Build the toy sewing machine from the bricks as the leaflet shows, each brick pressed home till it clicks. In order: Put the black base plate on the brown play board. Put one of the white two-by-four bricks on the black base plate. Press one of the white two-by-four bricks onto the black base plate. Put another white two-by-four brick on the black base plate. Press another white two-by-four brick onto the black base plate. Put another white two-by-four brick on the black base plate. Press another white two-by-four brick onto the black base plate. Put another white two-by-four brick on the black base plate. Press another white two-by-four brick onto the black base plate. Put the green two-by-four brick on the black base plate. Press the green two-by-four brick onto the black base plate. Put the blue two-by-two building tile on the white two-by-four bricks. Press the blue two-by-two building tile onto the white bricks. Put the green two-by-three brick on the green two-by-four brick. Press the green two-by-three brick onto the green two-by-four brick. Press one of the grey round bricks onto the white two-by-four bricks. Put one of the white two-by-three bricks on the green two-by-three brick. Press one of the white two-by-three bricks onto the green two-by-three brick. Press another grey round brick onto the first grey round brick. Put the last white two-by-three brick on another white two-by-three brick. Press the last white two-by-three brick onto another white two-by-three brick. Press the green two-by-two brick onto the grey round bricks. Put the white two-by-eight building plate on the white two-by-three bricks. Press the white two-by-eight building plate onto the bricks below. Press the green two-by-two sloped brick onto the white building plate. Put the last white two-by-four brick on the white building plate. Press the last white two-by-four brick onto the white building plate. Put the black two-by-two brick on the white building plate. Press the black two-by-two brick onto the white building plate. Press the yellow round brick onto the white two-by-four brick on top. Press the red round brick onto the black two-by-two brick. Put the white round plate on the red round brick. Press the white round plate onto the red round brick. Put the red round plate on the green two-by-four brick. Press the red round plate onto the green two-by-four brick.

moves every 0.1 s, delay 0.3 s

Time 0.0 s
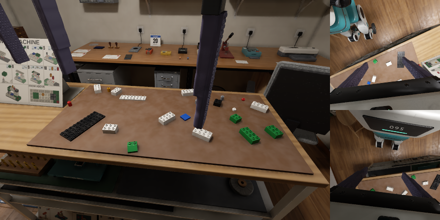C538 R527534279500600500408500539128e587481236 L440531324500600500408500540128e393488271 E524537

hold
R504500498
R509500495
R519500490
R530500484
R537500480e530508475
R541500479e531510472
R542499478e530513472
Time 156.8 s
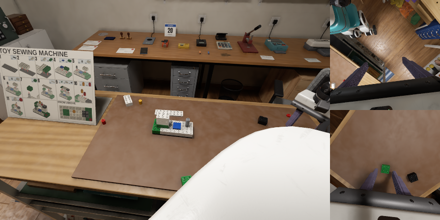C544 R617621337500600500450500587054e625531266 L388529211500600500427500432128e418485147 E457543

hold
hold
R500500500500500500460
R500500500500500500460
R500500500500500500460
R500500499500500500460
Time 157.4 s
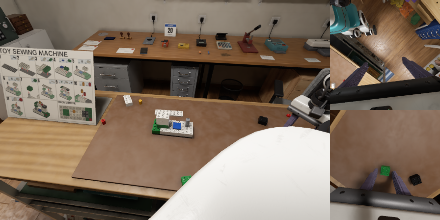C544 R617625338500600500450500587054e625532267 L388529211500600500427500432128e418485147 E457543

R500500499500500500490
R500500500500500500490
R500500500500500500490
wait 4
R500492500
R497484501e500499496
R485478503500503500500
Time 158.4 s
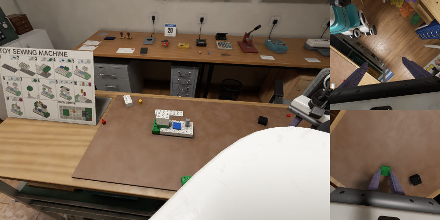C544 R617625337500600500450500587031e625532267 L388529211500600500427500432128e418485147 E457543

R471476505500506500500
R460482506499507500500
R453489507500508500500
R451493507500510500500e498500523
R450493507500510501500e497504527
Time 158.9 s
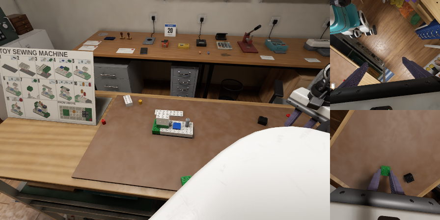C544 R609615339501600500456500590031e625529269 L388529211500600500427500432128e418485147 E457543

R450493508500510501500e496505530
R450493508500510501500e494504533
R451493507500509501500e491505536
R451492507500509501500e490506536
R450492508500510501500e486508540
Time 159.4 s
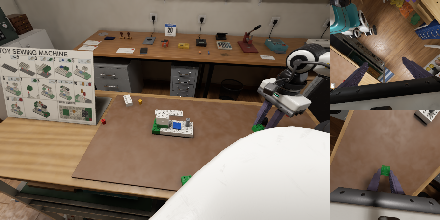C544 R582611343501600500473500596031e623530284 L388529211500600500427500432128e418485147 E457543

R450493508500510500500e483511542
R450493508500509500500
R450493508500510501500
R451493507500510501500
R451493507501509500500
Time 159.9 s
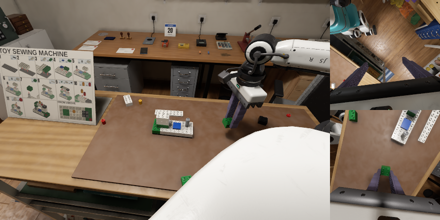C544 R554607347501600500490501600031e614535307 L388529211500600500427500432128e418485147 E457543

R452493508501509500500
R456495507500509501500
R471503504500506501500
R487510502
R497508501
